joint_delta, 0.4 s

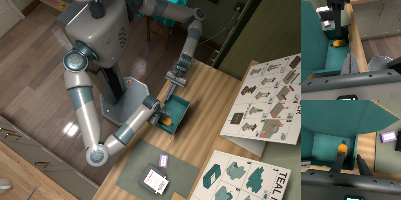R joints 67 45 -81 128 -123 92 80, 527 -192 980, 27 0 -96, 0 -100 0, 48. L joints 59 39 -82 120 -106 48 -14, 475 -25 974, 0 -71 -71, -100 -1 0, 3. Torso joints 824. Base. Camera 619 -446 2053, -20 30 -93, 85 52 -1

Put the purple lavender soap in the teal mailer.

R501500501500502502502500 L503500500504495504506521 B500500500
